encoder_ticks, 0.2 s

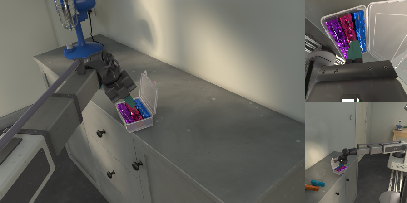R joints -40 128 128 -19 -77 -32, 624 397 73, 38 -11 -92, 88 -26 39, 0. Torso joints 572. Base. Camera 170 -412 644, 47 70 -53, 79 -61 -10
1598,128,128,1827,1168,1684,0,572,0,0,2048

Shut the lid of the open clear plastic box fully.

1577,120,120,1726,1218,1731,0,572,0,0,2048
